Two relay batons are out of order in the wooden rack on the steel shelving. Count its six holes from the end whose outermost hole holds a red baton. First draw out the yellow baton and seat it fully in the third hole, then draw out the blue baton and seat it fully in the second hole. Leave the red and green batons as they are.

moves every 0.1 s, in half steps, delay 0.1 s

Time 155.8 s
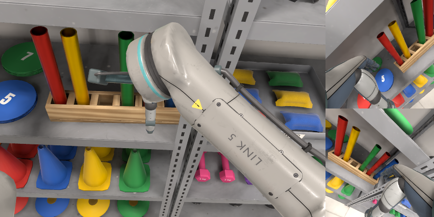C550 R503601335500600500508500600093t515490622i521603619m504605623r487605619l472601598e563579252 L411609351501600500491500400093t515510622i521397619m504395623r487394619l472398598e355627305

hold
R500506500 L500506500
R500520500e500518500 L500520500e500520500
R500536500e500536500 L500536500e500536500
R500546500e500544500 L500546500e500544500
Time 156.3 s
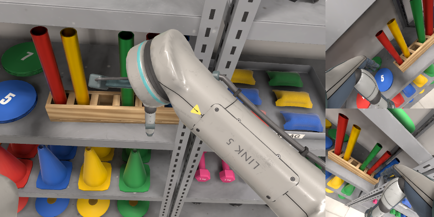C550 R503606335500600500508500600093t515490622i521603619m504605623r487605619l472601598e563583252 L411614351501600500491500400093t515510622i521397619m504395623r487394619l472398598e355631305

R500548500e503544501 L501550502e499548498
R500544500e503542501 L500544500e500544500
R500534500e498538501 L500534500e500534500
R500522500e496530500 L500520500e501522502
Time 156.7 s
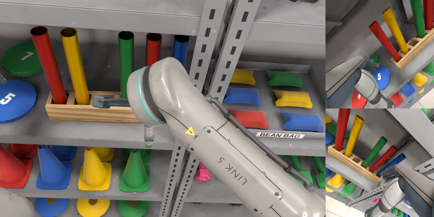C550 R503615335500600500508500600093t515490622i521603619m504605623r487605619l472601598e563592252 L411624351501600500491500400093t515510622i521397619m504395623r487394619l472398598e354640305

hold
hold
hold
hold
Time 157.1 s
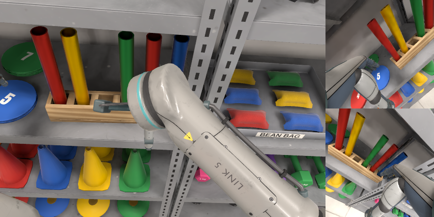C550 R503616335500600500508500600093t515490622i521603619m504605623r487605619l472601598e563594252 L411624351501600500491500400093t515510622i521397619m504395623r487394619l472398598e355641305

hold
R494504507505504507500t500512500i500489503m500488500r500488500l500492504
R485508512512510515500
R478514517517516523500t500511500i500490503m500488500r500489500l500492504
R472520521522522530500t500511500i500491502m500489500r500490499l501493503
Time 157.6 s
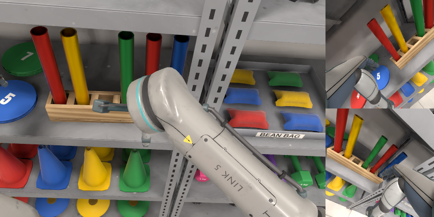C550 R501617337493600506514495599079t515500622i521594622m504595623r488595620l472595602e565596253 L411624352501600500491500400093t515510622i521397619m504395623r487394619l472398598e355641305

R465524526527524537500t500511500i500489501m500488500r500489500l501493503
R460526530530526540500t500510500i500489501m500488500r500489500l501491503
R459526528530526540500t500507500i500490500m500495500r500495500l500490503
R459526528529526543500t500505500i500497500m500495500r500495500l500496501
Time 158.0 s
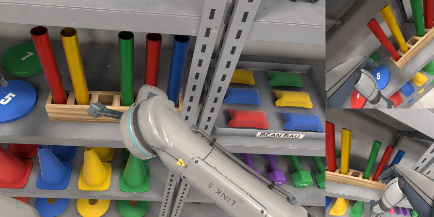C550 R492622344469591529534483592055t515512622i521582623m504582623r488583620l472586605e568601255 L411624352501600500491500400093t515510622i521397619m504395623r487394619l472398598e355641305

R459528528530526544500t500505500i500498500r500496500l500496501
R459530528530524544500t500498500e497522537
R461528527529524543500t501508498i500492499m500495499e489522545
R462528529530524544500t500500499i500501500m500499500
